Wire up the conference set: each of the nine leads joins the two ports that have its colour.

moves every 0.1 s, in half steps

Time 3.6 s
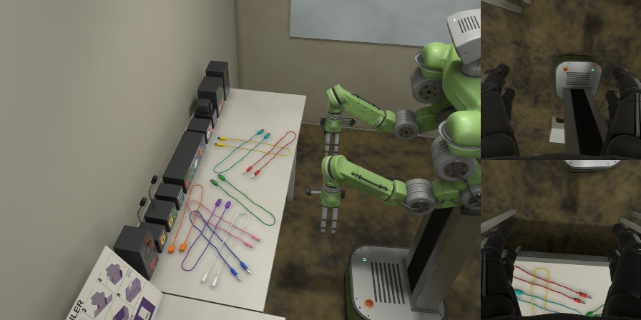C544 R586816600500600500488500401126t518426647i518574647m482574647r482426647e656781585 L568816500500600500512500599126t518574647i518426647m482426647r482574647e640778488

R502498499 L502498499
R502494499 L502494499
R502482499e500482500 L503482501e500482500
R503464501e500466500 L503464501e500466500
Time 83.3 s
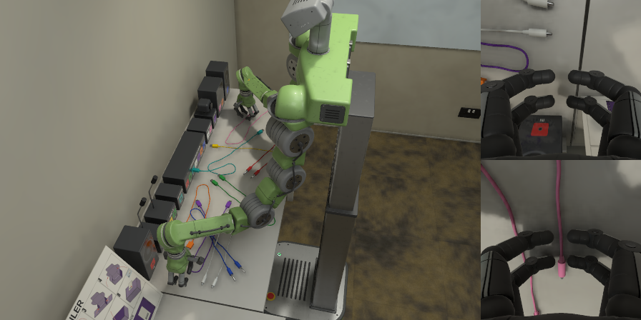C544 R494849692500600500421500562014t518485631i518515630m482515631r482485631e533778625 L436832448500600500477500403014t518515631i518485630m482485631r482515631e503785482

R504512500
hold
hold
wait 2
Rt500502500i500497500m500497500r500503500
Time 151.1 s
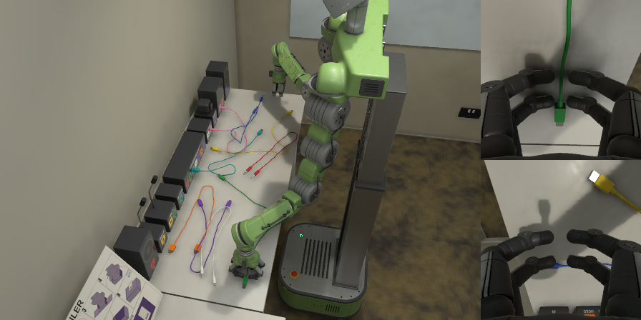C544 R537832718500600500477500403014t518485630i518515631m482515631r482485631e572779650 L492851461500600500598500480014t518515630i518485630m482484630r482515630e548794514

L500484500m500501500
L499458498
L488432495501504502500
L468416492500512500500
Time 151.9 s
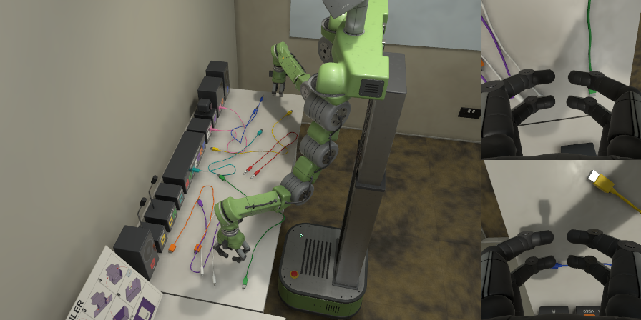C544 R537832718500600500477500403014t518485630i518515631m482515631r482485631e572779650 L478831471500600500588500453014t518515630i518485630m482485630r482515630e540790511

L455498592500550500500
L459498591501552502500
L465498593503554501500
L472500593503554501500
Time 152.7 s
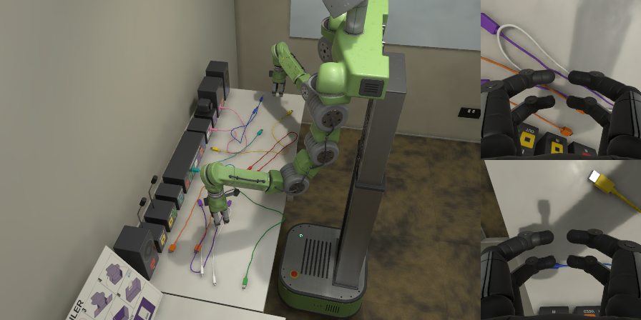C544 R537832718500600500477500403014t518485630i518515631m482515631r482485631e572779650 L466831510501600499531499405014t518515630i518485630m482485630r482515630e538790523

L496498599503554501500
L504498598503554501500
L512498596503554501500
L523498595503554501500
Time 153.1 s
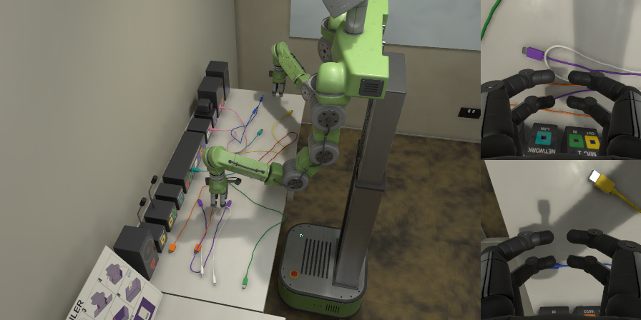C544 R537832718500600500477500403014t518485630i518515631m482515631r482485631e572779650 L467830535500600500485500401014t518515630i518485630m482485630r482515630e540790528

L532500594500552500500
L537500591500550500500
L537498591503550501500
L532500594503548501500
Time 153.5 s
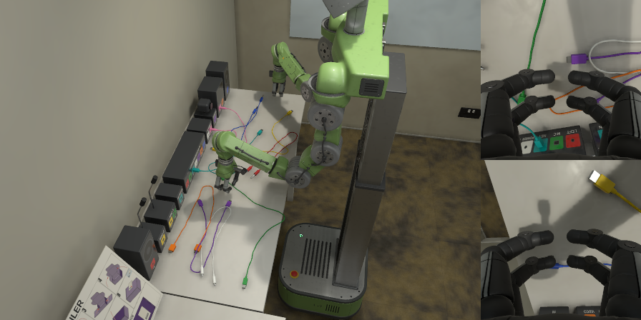C544 R538832718500600500477500403014t518485630i518515631m482515631r482485631e572779650 L474831556499600499449499414014t518515630i518485630m482485630r482515630e544790532

L522516589502542499500
L508542576502536499500
L498560554502526499500
L494562526
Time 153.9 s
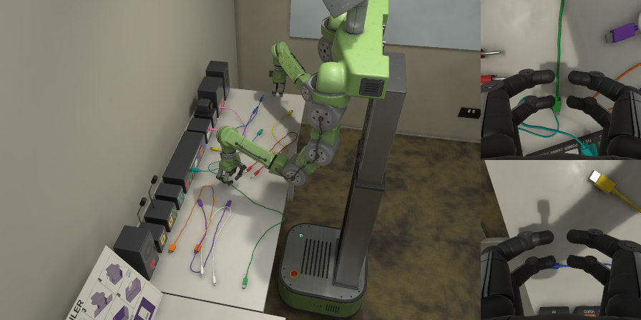C544 R537832718500600500477500403014t518485630i518515631m482515631r482485631e572779650 L476840571500600499430499428014t518515630i518485630m482485630r482515630e543791536

L495544507
L499520498
hold
hold
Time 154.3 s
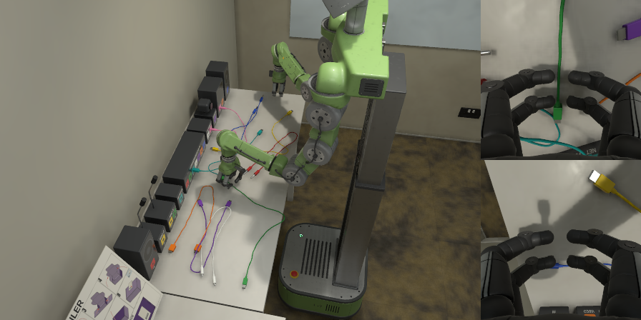C544 R538832718500600500477500403014t518485630i518515631m482515631r482485631e572779650 L475844571500600499431500428014t518515630i518485630m482485630r482515630e543792536

hold
hold
hold
hold
L501498497
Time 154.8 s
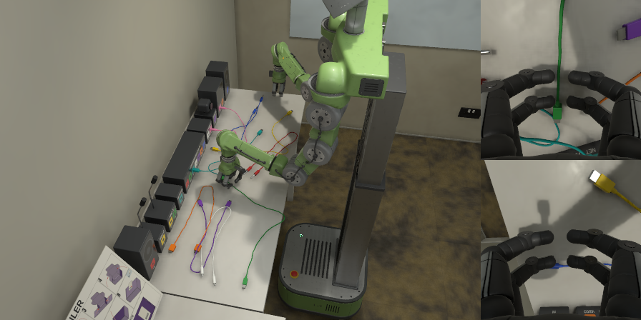C544 R537832718500600500477500403014t518485630i518515631m482515631r482485631e572779650 L475844571500600500431500428014t518515630i518485630m482485630r482515630e543792536

L501498497
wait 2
L491504509502506499500
L483510519502510499500
L483514519501510502500
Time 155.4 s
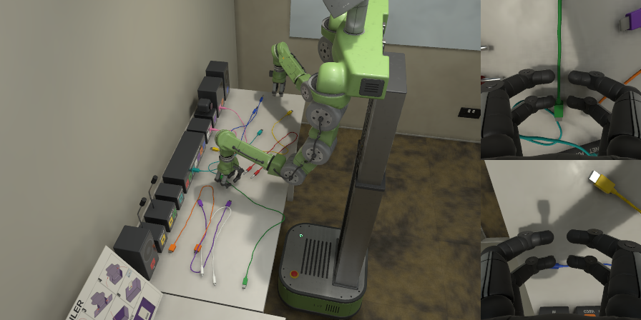C544 R538832718500600500477500403014t518485630i518515631m482515631r482485631e572779650 L473845573501600500428501431014t518515630i518485630m482485630r482515630e541791537

L489520513501508502500
L495520507
L499520503
L500512500
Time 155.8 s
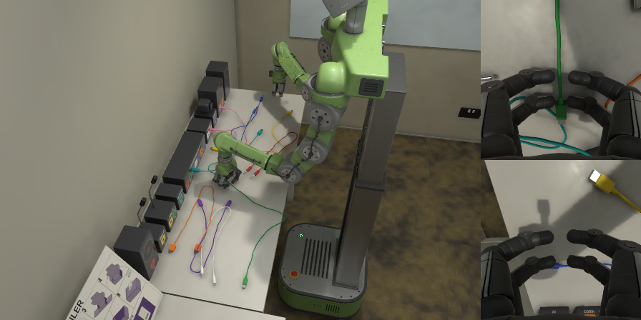C544 R537832718500600500477500403014t518485630i518515631m482515631r482485631e572779650 L471850576500600500426500433014t518515630i518485630m482485630r482515630e539791539

hold
L501498497500502500500
hold
hold
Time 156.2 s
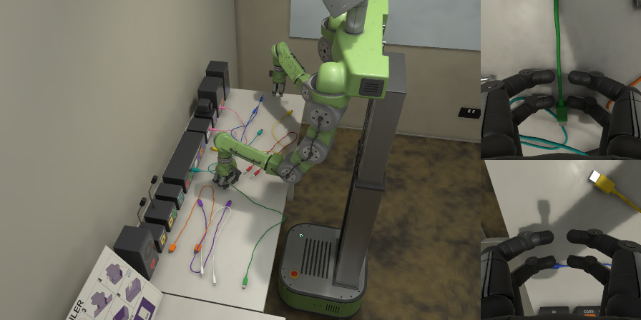C544 R538832718500600500477500403014t518485630i518515631m482515631r482485631e572779650 L471850576500600500425500434014t518515630i518485630m482485630r482515630e539791539

Lt500497500i500502500m500502500r500497500
Lt500495500i500505500m500504500r500495500
Lm500504500
Lt500496500i500505500m500504500r500495500
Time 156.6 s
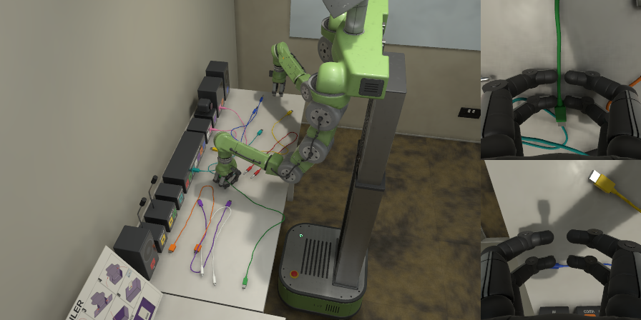C544 R538832718500600500477500403014t518485630i518515631m482515631r482485631e572779650 L471850576500600500425500434006t518511630i518489630m482489630r482512631e539791539

Lt500497500i500505500m500505500r500499500
Lt500497500i500505500r500501500
Lt500497500i500505500m500499500
Lt500496500i500505500m500499500
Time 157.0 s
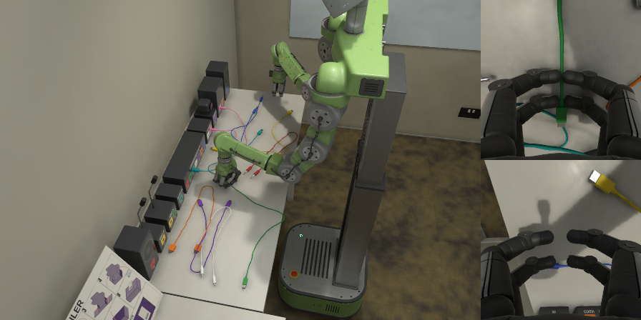C544 R538832718500600500477500403014t518485630i518515631m482515631r482485631e572779650 L471850576500600500425500434000t518508631i518493631m482491631r482512631e539791539

Lt500495500i500506500
Lt500497499i500504499
Lt500493495i500511493m500510495r500490495
Lt501487489i500521484m500519488r500480488
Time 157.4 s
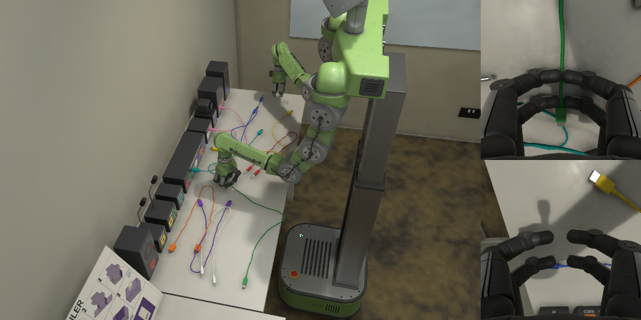C544 R538832718500600500477500403014t518485630i518515631m482515631r482485631e572779650 L471850576500600500425500434000t518508632i518493632m482492630r482510630e539791539

Lt501482485i500527477m500524482r500475482
Lt500483487i500525480m500521485r500479485
Lr500480486
Lt500486490i500521484m500517489r500483489
Lt500489492i500518488m500514492r500486492
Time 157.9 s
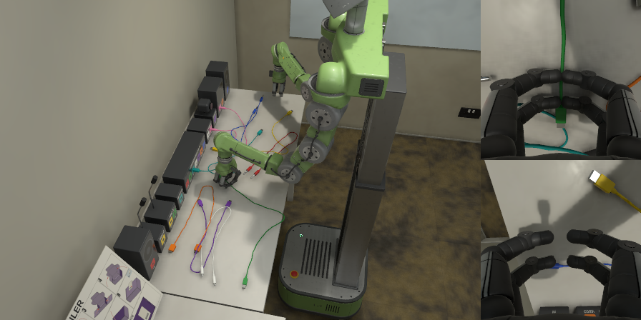C544 R538832718500600500477500403014t518485630i518515631m482515631r482485631e572779650 L471850576500600500425500434000t518507632i518493632m482493629r482509629e539791539

Lt500491494i500514491m500510495r500490495
L503500496t500494496i500510494m500506497r500494497
L513492486t500495497i500508495m500504498r500496498
L521482477
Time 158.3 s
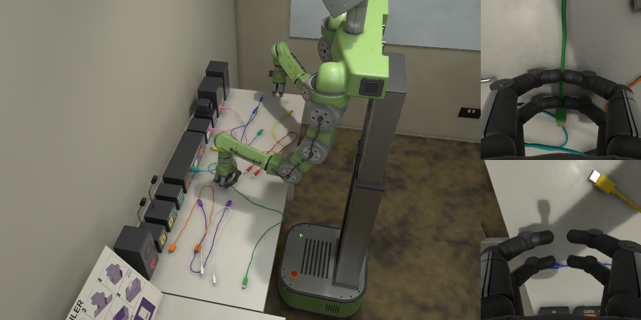C544 R538832718500600500477500403014t518485630i518515631m482515631r482485631e572779650 L472850575500600500425500434000t518508632i518493632m482493630r482509630e540791538

L518470479t500494496m500505497r500495497
L511466487i500510494m500506497r500494497
L506476494t500493495m500507496r500493496
L503492496500500500500i500511493m500508496r500492496
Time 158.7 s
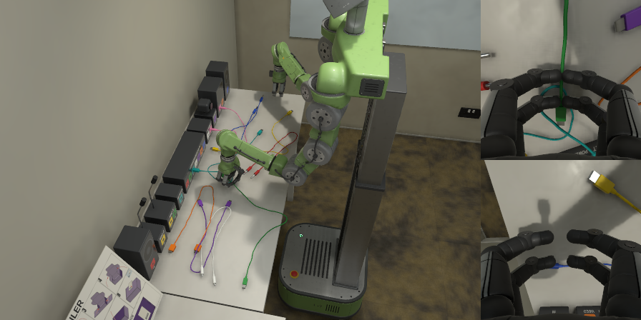C544 R538832718500600500477500403014t518485630i518515631m482515631r482485631e572779650 L475844572500600501425500434000t518508632i518493632m482493630r482509630e543792536

Lt500492495i500512492m500509495r500492495
Li500513492r500491495
Lt500491494i500514491m500510494r500490494
L502496499i500515490m500511493
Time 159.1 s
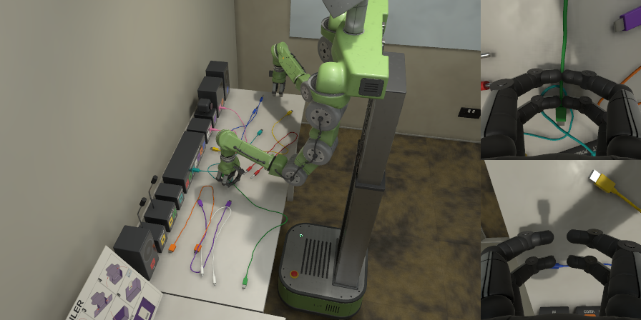C544 R537832718500600500477500403014t518485630i518515631m482515631r482485631e572779650 L475844572500600500425500434000t518508632i518493632m482493630r482509630e543792536

L496476497500498500500t500490493r500488493
L487452498500492500500i500516489m500512492
L463446495500472500500t500489492i500517488m500513492r500487492
L435454495499446498500i500518488m500514491r500486491
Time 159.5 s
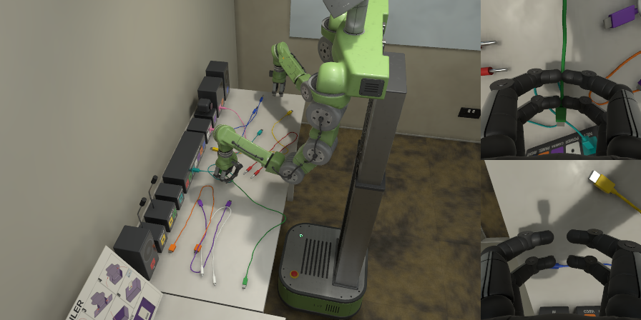C544 R538832718500600500477500403014t518485630i518515631m482515631r482485631e572779650 L473837572500600500429500430000t518508632i518493632m482493630r482509630e539790538

L416480494499430498500t500488491i500518487
L410510495499430498500i500519486m500515490r500485490
L431534500499450498500t500487491i500520486r500484490
L458544503500476500500t500487490i500520485m500516489r500483489
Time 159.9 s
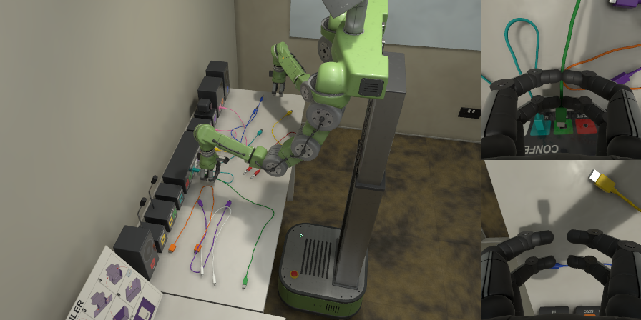C544 R537832718500600500477500403014t518485630i518515631m482515631r482485631e572779650 L453837571502600500472500404000t518507632i518494632m482493630r482509630e523784542

L483532503501492502500t500486490i500521485m500517488
L498512501i500522484m500518488r500482488
Lt500485489i500522483m500519487r500482487
Li500523482m500519486r500481486
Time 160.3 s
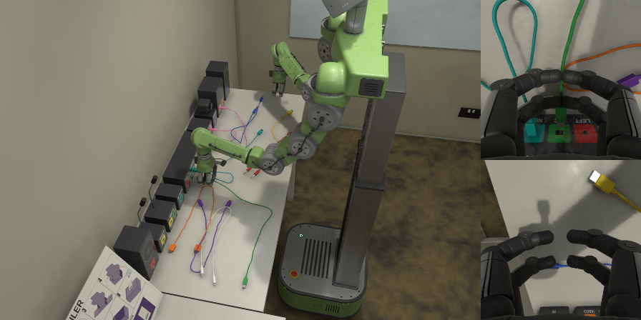C544 R538832718500600500477500403014t518485630i518515631m482515631r482485631e572779650 L451841572502600500476500403000t518507632i518494632m482493630r482509630e521783543

Lt500484488i500524482m500520486r500480486
Li500524481m500520485
L494496501499500498500t500483487i500525480m500521484r500479485
L484492504498498497500i500526479r500478484
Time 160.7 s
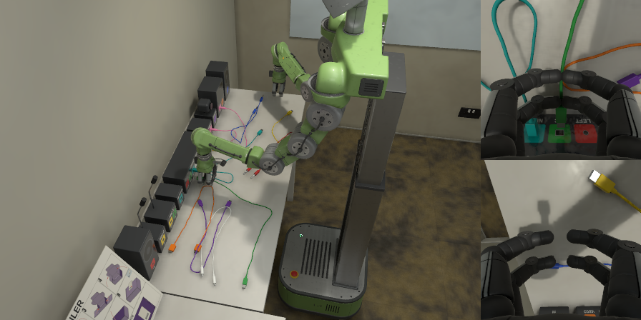C544 R537832718500600500477500403014t518485630i518515631m482515631r482485631e572779650 L451841572502600500475500403000t518507632i518494632m482493630r482509630e521783543

L482492505498498497500i500525480r500479485
L488498502t500486490i500522484m500518488r500482488
L491502500t500488492i500519487m500514491r500486491
L491504500t500491494i500515491m500511494r500489494
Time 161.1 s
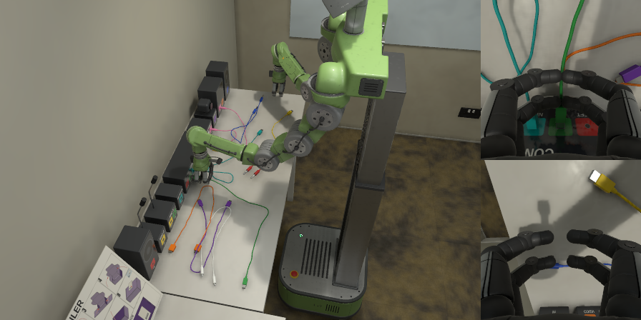C544 R537832718500600500477500403014t518485630i518515631m482515631r482485631e572779650 L447841574504600499476500403000t518507632i518494632m482493630r482509630e516780545

L491502500t500493495i500511493m500507496r500493496
L491498500t500495497i500509495m500505498r500495498
L488496500t500494496m500506497r500494497
L487496501i500510493m500507496r500493496
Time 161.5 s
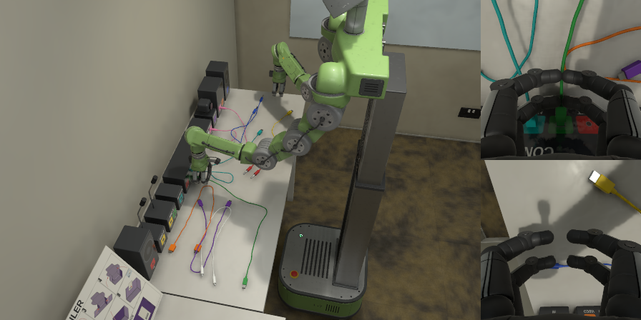C544 R538832718500600500477500403014t518485630i518515631m482515631r482485631e572779650 L445841574504600499476500403000t518508632i518494632m482493631r482509631e514778546

Lt500493495i500511493
Lt500492495i500512493m500508495r500492495
Lt500491494i500513491m500509494r500491494
Li500514491m500510494r500490494
Lm500511493
L488496500t500490493i500515490r500489493
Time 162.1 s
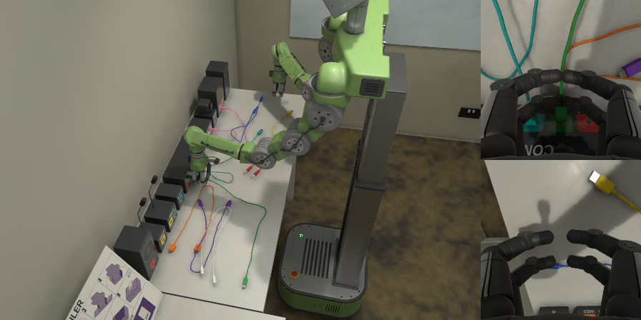C544 R538832718500600500477500403014t518485630i518515631m482515631r482485631e572779650 L445841574504600499476500403000t518508632i518494632m482493630r482509630e514778546

L480496502i500516489m500512492r500488492
L474494503t500489492i500517489m500513492r500487492
L468492504i500517488m500513492r500486492
L468492504t500488491i500518487m500514491r500486491
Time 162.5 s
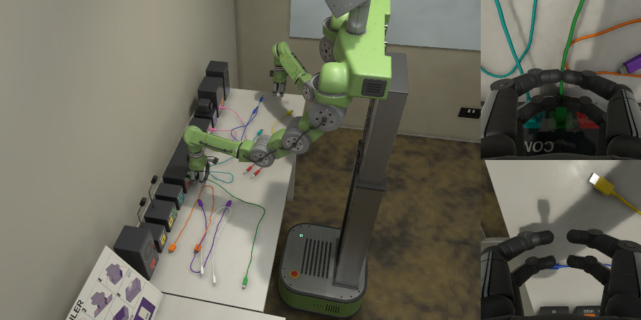C544 R538831718499600500477500403014t518485630i518515631m482515631r482485631e572779650 L443841575504600499476500403000t518508632i518494632m482493630r482509630e511776547

Li500519486m500515490r500485490
Lt500487491r500484490
L476496502t500486490i500520485m500516489r500483489
Li500521485m500517489
L473496501t500486489i500522484m500518488r500482488
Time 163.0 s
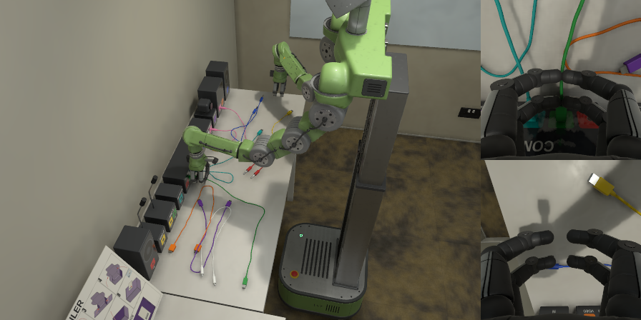C544 R538831718499600500477500403014t518485630i518515631m482515631r482485631e572779650 L443841575504600499476500403000t518507632i518494632m482493630r482509630e511776547

L470496503t500485489i500522483m500518487r500481487
Li500523483m500519487
Lt500484488i500524482m500519486r500480486
L474496503i500524481m500520485r500479485
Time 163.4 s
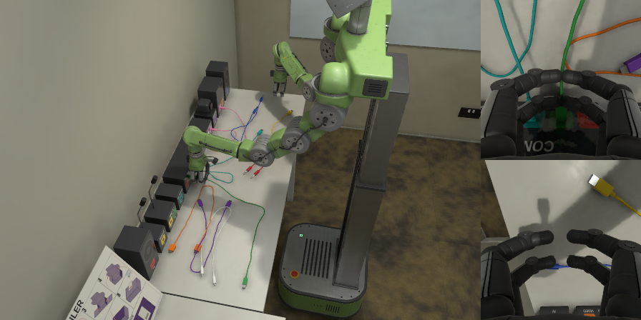C544 R539831718499600500477500403014t518485630i518515631m482515631r482485631e572779650 L443841575504600499476500403000t518507632i518494632m482493630r482509630e510775547

L482496501t500483487i500525480m500521485
L488496500m500521484r500478485
L493498499t500482486i500526478m500522483r500477483
L495498498
